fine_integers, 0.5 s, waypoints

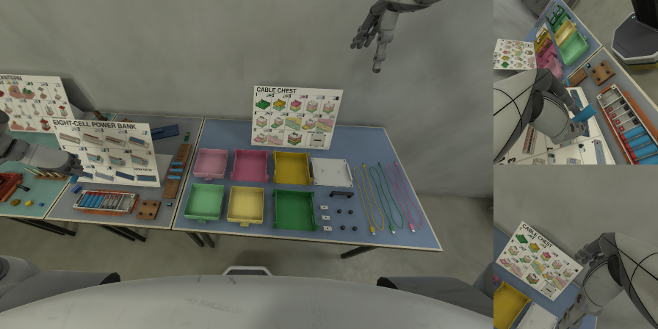R 630 -292 557, 0 0 -100, 100 0 0, 104, tips 9 -10 133, 25 112 135, 7 113 135, -11 113 131. L 468 617 220, 20 15 -97, -4 99 15, 5, tips 16 -35 134, 17 -64 135, 7 -48 68, -11 -47 60. Base. Camera 127 3 787, 57 1 -82, 1 -100 0
62989,-29168,55699,-22196,-22212,22,10370,876,-998,13307,2488,11225,13492,651,11268,13534,-1137,11308,13134,46841,61726,21970,-334,29245,2226,480,1605,-3519,13382,1695,-6396,13509,738,-4841,6755,-1119,-4695,6006,0,0,0

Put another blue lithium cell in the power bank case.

62991,-29177,55701,-22196,-22210,32,10370,877,-993,13308,2491,11222,13493,655,11266,13535,-1140,11305,13136,45246,63758,8403,1101,29201,2442,0,1736,-5070,12862,1997,-4896,12943,732,-4840,6793,-1117,-4698,6000,1,0,2
